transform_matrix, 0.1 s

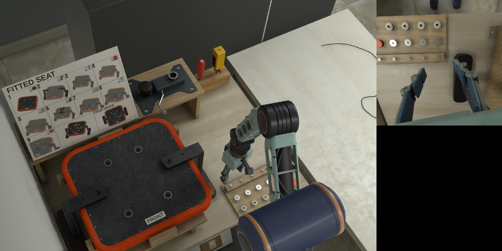R 420 -86 132, 2 1 -100, -23 97 0, 70. Base. Camera -265 526 1865, 46 -27 -84, -47 -88 3
matrix: -0.973 -0.231 0.019 0.420 -0.231 0.973 0.007 -0.086 -0.020 0.002 -1.000 0.132; gripper: 0.070
base: 0.000 0.000 0.000

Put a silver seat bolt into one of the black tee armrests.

matrix: -0.995 -0.095 0.011 0.418 -0.095 0.995 -0.004 -0.087 -0.010 -0.005 -1.000 0.105
base: 0.000 0.000 -0.001
